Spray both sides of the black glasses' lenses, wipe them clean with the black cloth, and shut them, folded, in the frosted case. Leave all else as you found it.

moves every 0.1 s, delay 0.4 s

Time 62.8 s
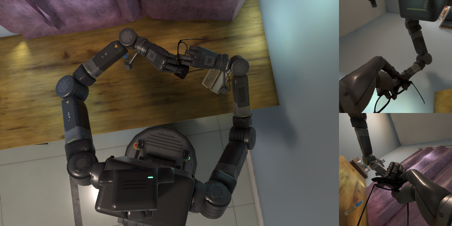C584 R507747332423553536439422483000t514542623i522554624m506557625r490543556l478542551e571772254 L505745321588546484476569568000t513465626i524453625m505450627r490457556l478458551e400750302

L513487498502501501500t503482494m499509495
L510488502503501502500
Li498505498
hold
L499499499m498508496
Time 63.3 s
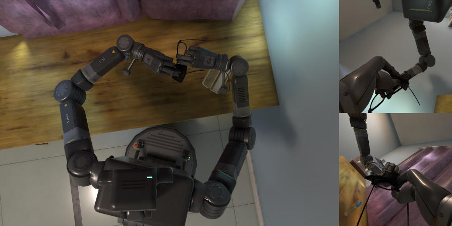C584 R507747332423553535439422483000t514542623i522554624m506557625r490543556l478542551e571772254 L503748318590540484477576561000t513465626i524453625m508450627r490457556l478458551e396756298

hold
L500499500501501500500
L498500506507503503500
L494502511512504506500
L489506508504501502500
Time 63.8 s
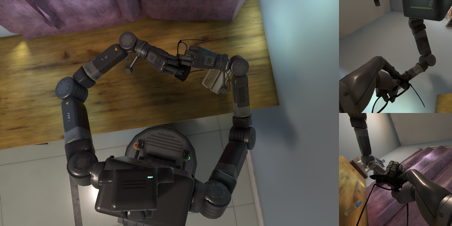C584 R507747332423553535439422483000t514542623i522554624m506557625r490543556l478542551e571772254 L506745319589542484476574563000t513465626i524453625m507450627r490457556l478458551e398753300

L487511499492497496500
L493509489488496494500t503480494m499509495
L502501484492497495500t504478494i498506498m499510495
L511491489498499499500t503480494i498505498m499509495
L513487499503501502500t503482495i498505498
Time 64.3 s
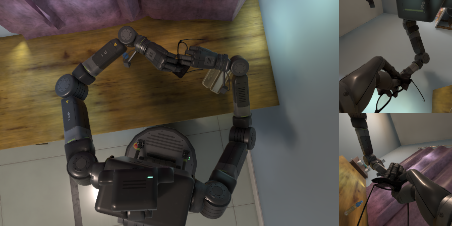C584 R507747332423553536439422483000t514542623i522554624m506557625r490543556l478542551e571772254 L504746322587548485476567571000t513465626i524453625m506450627r490457556l478458551e399750302

L507490509510504505500
L498498514513505507500
L490506509504501502500
L487510499492497496500
L493509488488496494500t503482494
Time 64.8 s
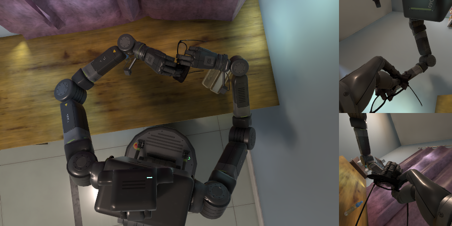C584 R507747332423553536439422483000t514542623i522555624m506557625r490543556l478542551e571772254 L505746319590541484477575562000t513464626i525451625m507449627r490457556l478458551e397754299

L502501483492497495500t503479493i497508497m499511495
L511492489498499499500t503482494i497507497m499510495
L513487500504501502500t503483495i497506498m498509496
L507490510511504506500
L498498513513505507500
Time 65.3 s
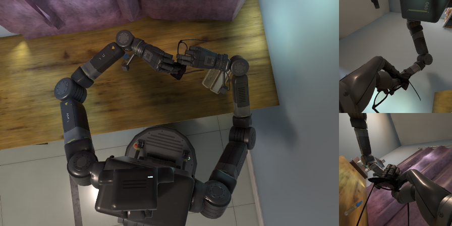C584 R507747332423553535439422483000t514542623i522554624m506557625r490543556l478542551e571772254 L502748322589543484476573564000t513464626i525451625m507449627r490457556l478458551e396754299

L489506508504501502500i498506498
L486510500492497496500m500509495
L487507496490496495500t503481494
L488498497t503482495
L483490499497499498500
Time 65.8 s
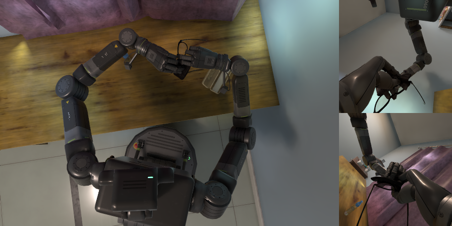C584 R507747332423553536439422483000t514542623i522554624m506557625r490543556l478542551e571772254 L505746322587547485476568570000t513464626i524451625m505450627r490457556l478458551e400750302

L477487500496499498500
L481490500497499498500
hold
hold
hold
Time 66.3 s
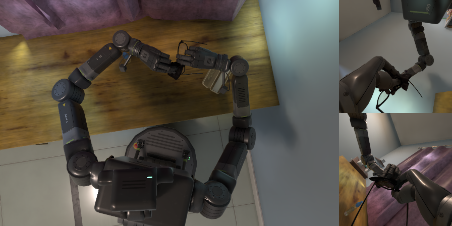C584 R507747332423553536439422483000t515542623i522555624m506557624r490543556l478542551e571772254 L498747322590542484476575562000t513464626i524451625m506450627r490457556l478458551e394754298

hold
hold
R500498498499501502500 L500500501497503497500
R501497498498501504500 L499502503494506494500
R502496498497502508500 L500505508488511491500
